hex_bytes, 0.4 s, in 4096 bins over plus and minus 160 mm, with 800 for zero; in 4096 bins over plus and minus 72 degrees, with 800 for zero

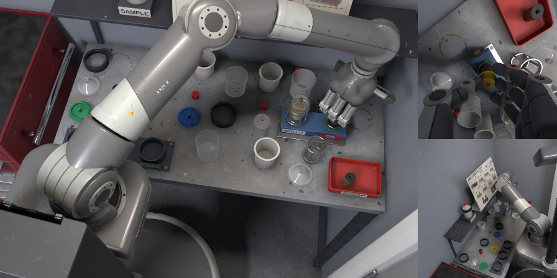R 350 1073 623, -5 100 -4, -69 -6 -72, 20, tips 0 -21 175, 30 16 176, 0 23 179, -30 16 176. Base. Camera 1199, -1 90 45, 100 1 0

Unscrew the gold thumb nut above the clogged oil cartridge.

7EA8037FD7F68512E6F6E8008118018008008008007F07F9800800800800800800
